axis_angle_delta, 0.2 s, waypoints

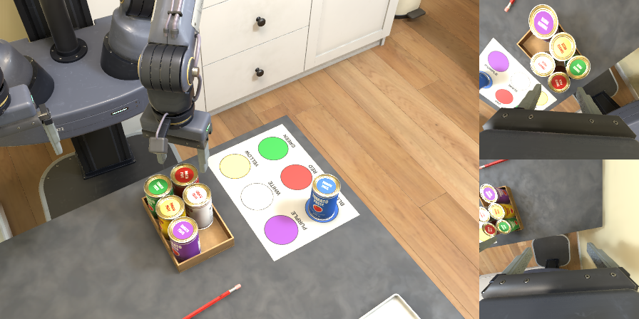R 443 -134 240, 0 0 -100, 0 -100 0, 110. L 466 120 124, 1 1 -100, -64 -77 -1, 70. Camera 1048 -17 874, -57 24 -79, 41 91 -1

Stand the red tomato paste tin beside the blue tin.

right position: 0.0 0.0 0.0
left position: 0.0 0.0 -2.0; rotation: -0.62 0.79 0.00 0.7
